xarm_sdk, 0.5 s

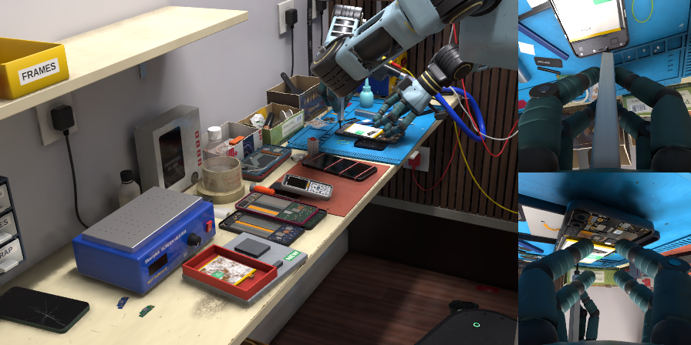R 378 -22 44, 54 46 -70, -66 75 -2, 20, tips 19 -18 131, 19 18 131, -19 18 131, -19 -18 131. L 510 4 81, 19 -3 -98, 4 100 -2, 7, tips 18 14 131, 19 -10 131, -19 -4 129, -19 6 130. Base. Camera -528 1255 645, 66 -62 -42, -70 -71 -5
right.set_servo_cartesian([378.5, -22.5, 44.3, -178.8, 45.6, -137.8])
right.set_gripper_position(150)
right.move_thumb(18.5, -18.0, 131.2)
right.move_index(18.6, 17.9, 131.1)
right.move_middle(-18.6, 17.5, 130.9)
right.move_ring(-18.6, -18.1, 131.0)
left.set_servo_cartesian([509.8, 4.0, 81.1, -178.9, 11.1, 178.1])
left.set_gripper_position(53)
left.move_thumb(18.4, 13.6, 130.9)
left.move_index(18.6, -9.5, 130.7)
left.move_middle(-18.6, -4.4, 129.3)
left.move_ring(-18.6, 5.7, 130.1)
base.move(0.0, 0.0, 0.0)

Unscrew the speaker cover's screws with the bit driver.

right.set_servo_cartesian([379.3, -23.6, 32.8, -180.0, 45.0, -138.8])
right.set_gripper_position(193)
right.move_thumb(21.5, -22.5, 133.1)
right.move_index(18.6, 19.8, 131.9)
right.move_middle(-18.6, 17.7, 131.0)
right.move_ring(-18.6, -18.3, 131.1)
left.set_servo_cartesian([503.1, -10.3, 85.7, -178.8, 11.2, 129.7])
left.set_gripper_position(0)
left.move_thumb(18.0, -1.9, 123.9)
left.move_index(18.6, 15.1, 116.0)
left.move_middle(-18.6, 14.9, 117.8)
left.move_ring(-18.6, -14.9, 118.3)
base.move(-0.1, -0.1, 0.0)
